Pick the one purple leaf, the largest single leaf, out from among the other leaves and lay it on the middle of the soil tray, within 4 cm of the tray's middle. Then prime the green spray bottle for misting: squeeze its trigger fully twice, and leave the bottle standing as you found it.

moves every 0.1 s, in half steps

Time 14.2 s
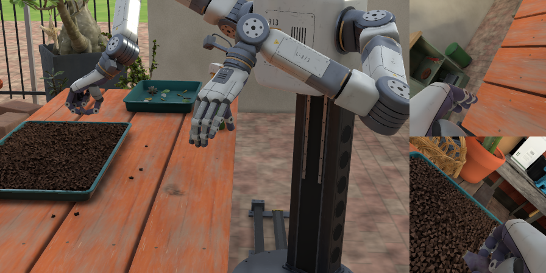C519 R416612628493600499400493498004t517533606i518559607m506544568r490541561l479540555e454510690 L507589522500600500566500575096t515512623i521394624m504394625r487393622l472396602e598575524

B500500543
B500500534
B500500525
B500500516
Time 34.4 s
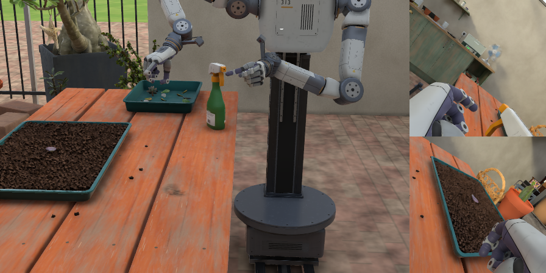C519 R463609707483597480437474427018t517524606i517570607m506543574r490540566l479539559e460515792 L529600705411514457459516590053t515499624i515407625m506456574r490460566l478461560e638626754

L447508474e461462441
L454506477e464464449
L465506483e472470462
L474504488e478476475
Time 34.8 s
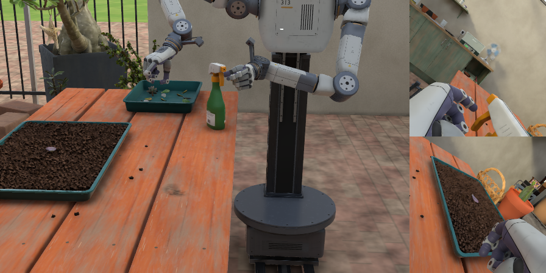C519 R463609707483597480437474427018t517524606i517570607m506543574r490540566l479539559e460515792 L519601700411514457459516590053t515499624i515407625m506456574r490460566l478461560e631619744

L485504492e488486488
L493500497e493494495
hold
hold
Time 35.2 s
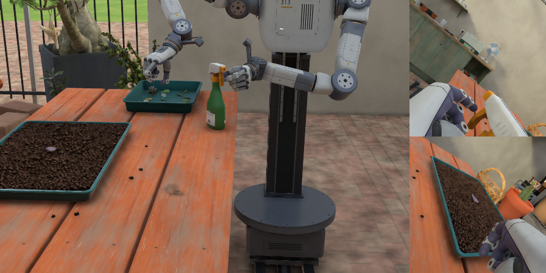C519 R463609707483597480437474427018t517524606i517570607m506543574r490540566l479539559e460515792 L517601699411514457459515590053t515499624i515407625m506456574r490460566l478461560e629617742

hold
L496500499t500494500i500505500e497494494
L493502495e494490487
L493502497t500494500i500505500e494490489
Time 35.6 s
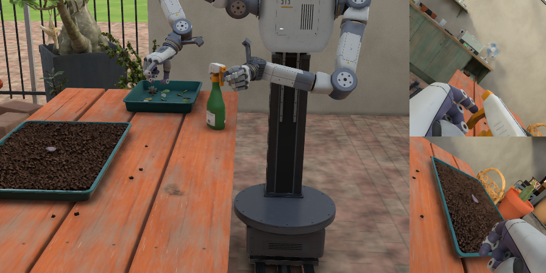C519 R463609707483597480437474427018t517524606i517570607m506543574r490540566l479539559e460515792 L517601699411514457459516590046t515495624i515411625m506456574r490460566l478461560e629616741

L498502498t500495500i500505500
Lt500495500i500505500
Lt500495500i500505500
Lt500499500i500501500
Lt501486499i501514499m500500499r500500499l500500498
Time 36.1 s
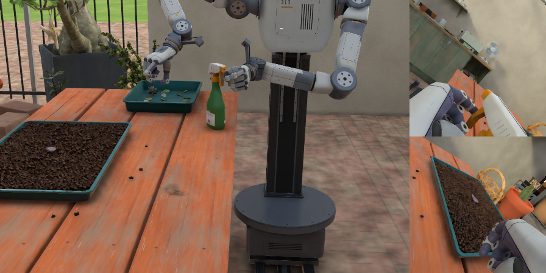C519 R463609707483597480437474427018t517524606i517570607m506543574r490540566l479539559e460515792 L516602699411514457459516590040t515491624i515415625m506456574r490460566l478461560e629616740

L500500500500498502500t501473496i502527496m500500497r500500497l501500497e499496494
Lt502463492i503535492e499492490
L498500502502500502500m500500497r500500497l501499497
L499500504504502501500t502462490i504533490m500500497r500500497
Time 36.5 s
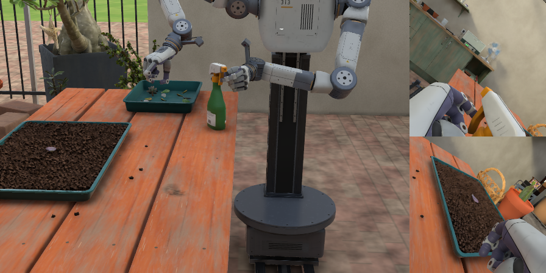C519 R462609707483597480437474427018t517524606i517570607m506543574r490540566l479539559e460515792 L516602699411513457459514590030t515485624i514423625m506456571r490460562l479460556e628615739

L499500506506500501500i505533490m500500497l500500498
L499502506504500501500m500500497r500500497l500500498
L497502507504500501500i506534490m500500497l500500498
L497502505504500501500
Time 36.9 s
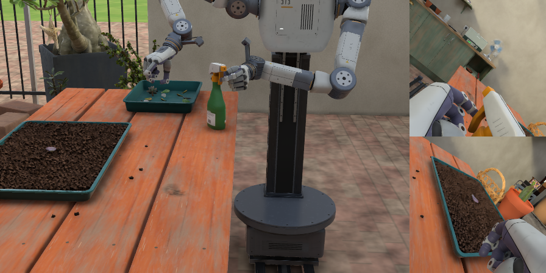C519 R463609707483597480437474427018t517524606i517570607m506543574r490540566l479539559e460515792 L516602700411514457458511590030t514485624i517422625m506456567r490460559l479460554e628615740

Lm500500497r500499498l500499498
hold
hold
L500500498498500500500t502481497i500518497
L502500498496500499500t500500499i500501500m500500501r500501501l500501501
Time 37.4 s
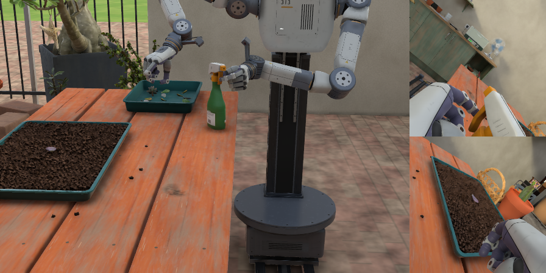C519 R463609707483597480437474427018t517524606i517570607m506543574r490540566l479539559e460515792 L516602700411514457458510590030t514485624i517422625m506456564r490459558l478459552e627615740

L501500496t500502500i500498500
L502500498496500499500t500504500i501498500
L502502498496500499500t500508500i499496500m500500503r500500502l500500502
Lt501509500i498494500m500500506r500500503l501501504
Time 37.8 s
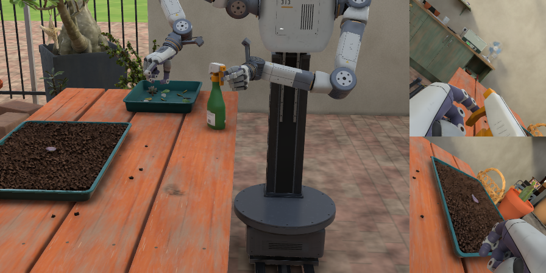C519 R463609707483597480437474427018t517524606i517570607m506543574r490540566l479539559e460515792 L516602699411513457458513590041t515491624i518414626m506456566r490460559l478460553e628615740

L500500498t500506500i497494500m500500506r500500503
Lt500501500i497497499m500500505l501501504
Lt500498500i499501499m500500503r500500502l500500502
Li500503500m500500502r500500502l500500502
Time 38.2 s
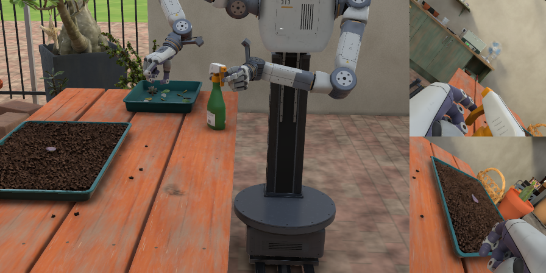C519 R463609707483597480437474427018t517524606i517570607m506543574r490540566l479539559e460515792 L516602699411513457458514590049t515497624i514408625m506457573r490460562l479461558e628615740

Lr500500502
L500500500498500498500t500494500i500507500m500500501r500499503l500500501
L502498498i500506500
L502498498498500498500t500494500i501500500
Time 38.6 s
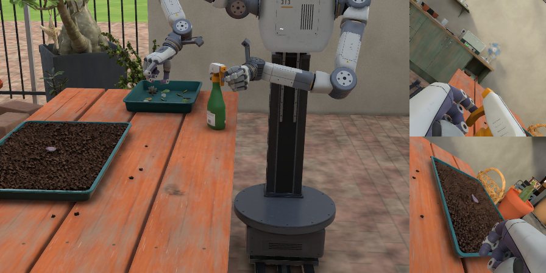C519 R463609707483597480437474427018t517524606i517570607m506543574r490540566l479539559e460515792 L516602699411513457458515590042t515492624i515414625m506457574r490460566l479461559e628615739

Lt500495500i500497500
Lt500495500i500498500
Lt500501500
L500502500t501489499i501514500m500500499r500500499l500500499
L500502500t502476496i502528497m500500497r500500497l501500498
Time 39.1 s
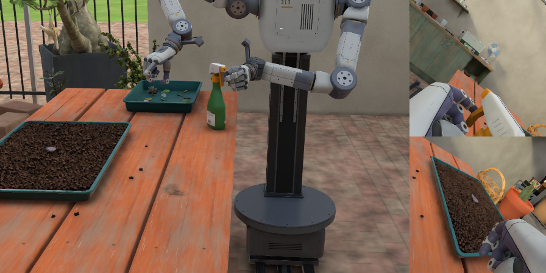C519 R463609707483597480437474427018t517524606i517570607m506543574r490540566l479539559e460515792 L516601699411514456458515590038t515488624i515413625m506457574r490459566l478461559e628615739

L498502502502500502500t503465492i503537493l501499497
L499502504504500501500i503534493m500500497r500500497
L499500504504500501500t502463490i504533492m500500497r499500497l501500498
L499500504504500501500i504533491m500500497l500500498e499498496
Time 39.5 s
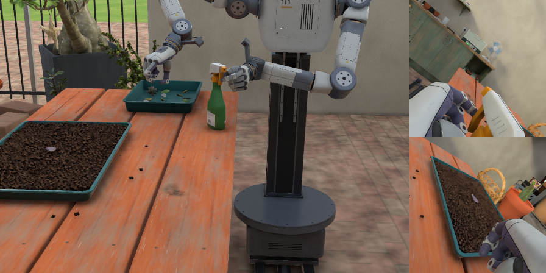C519 R463609707483597480437474427018t517524606i517570607m506543574r490540566l479539559e460515792 L516602700411514457458513590029t515483624i515421625m506456570r490459562l479460556e628615740

L499500504505500503500m500500497r500500497l500500498
L499502504m500500497l500500498
L499502504502500502500m500500497r500499497l500499498
hold
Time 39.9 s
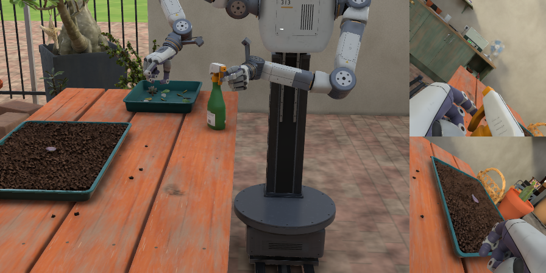C519 R463609707483597480437474427018t517524606i517570607m506543574r490540566l479539559e460515792 L516602700411513457458510590029t514482624i515420625m506456566r490459559l479460553e628615740

L498502502502502500500t504465489m500500497r500499498l500499498
hold
Lm500499498r500499498l500499498
L500502500t503473493i502527494l500499499
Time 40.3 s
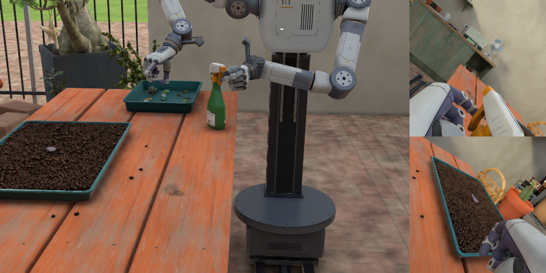C519 R463609707483597480437474427018t517524606i517570607m506543574r490540566l479539559e460515792 L516602700410513458459510591029t514482624i516420625m506456563r490458557l478459551e628615740

L500502498500500498500t501491499i501509499m500500501r499500500l500500501
L502500498498500498500t500501500i500499500r500501501
L501500496496500499500t499504500i500498500
L501500496494500499500t500503499i500499500
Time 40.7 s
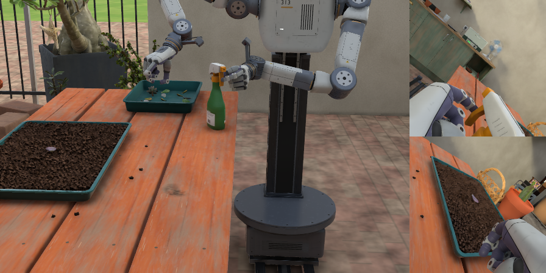C519 R463609707483597480437474427018t517524606i517570607m506543574r490540566l479539559e460515792 L516602700411514457459511590037t514486624i516413625m506456564r490459557l478459552e628615739

L501500496495500497500t500516499i499490500m500501505r500501504l501502502
L503500495495500497500t501526498i499481498m500500506l500501503
L503498493t501526497i500482497m500500506l500500504
L503498493t501513498i500491498m500500505r500500502l500500503
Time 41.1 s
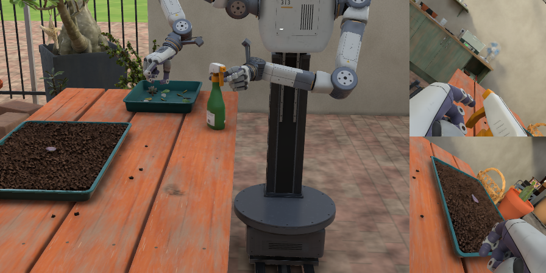C519 R463609707483597480437474427018t517524606i517570607m506543574r490540566l479539559e460515792 L516602699411514457459515590070t515511623i515396624m506457570r490460561l478460555e629615739

L508498499t500502500i500499500m500500504r500500502
L515498506r500500502l500500502
L526496512t500498501r500500502
L537494519m500500501r500500502e532506499
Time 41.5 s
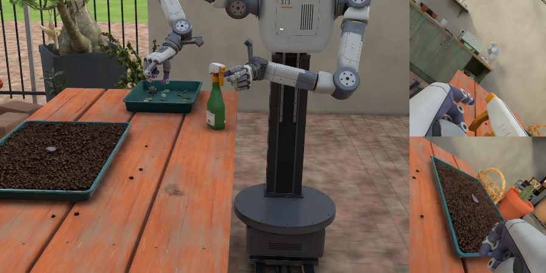C519 R462609707483597480437474427018t517524606i517570607m506543574r490540566l479539559e460515792 L519601700411514457459515590073t515513623i515394624m506457574r490460563l478460558e631616739

L550488525r500500502l501500501e544508499
L561482529r500500502l501501502e551510500
L565478531l501501501e553510502
L567474530e553508502
